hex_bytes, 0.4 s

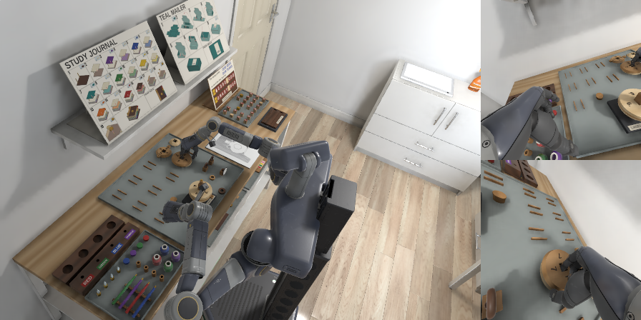R -80 1287 1259, -6 100 -2, -95 -6 -30, 24, tips 15 18 124, 15 69 125, 6 45 67, -10 41 59, -22 40 54. L -74 1124 785, 11 94 33, 95 0 -31, 66, tips 15 8 124, 15 -102 125, 6 -44 74, -10 -40 66, -21 -39 59. Base. Camera 1321, 11 70 70, 99 -15 0

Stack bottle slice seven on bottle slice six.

800800800800800800B757F878880C7F086180F8008008008008008008008008008008008008008008004F3800800800800800800800800800800800800800800800800800800
